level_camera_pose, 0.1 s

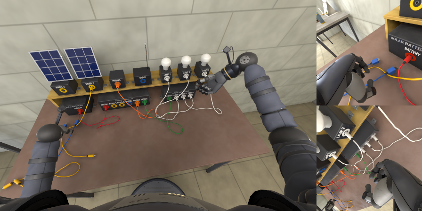R 182 424 440, -95 26 -17, 20 94 28, 7, tips 18 31 106, 18 63 108, 6 44 74, -10 41 66, -21 39 59. L -490 605 290, 7 94 33, 98 -1 -18, 8, tips 18 -30 106, 18 -63 108, 6 -43 74, -10 -40 66, -22 -39 59. Base. Head 0 53. Camera 656, 0 80 61, 100 0 0
R545606360405526483520594528007t500500500i500500500m500500500r500500500l500500500 L377651322507594533598499482008t500500500i500500500m500500500r500500500l500500500 B500500500 E500500

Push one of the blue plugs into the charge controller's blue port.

R546606360405526483520594528007i500500501l501500500 L377655322506594534598500481009t500500499
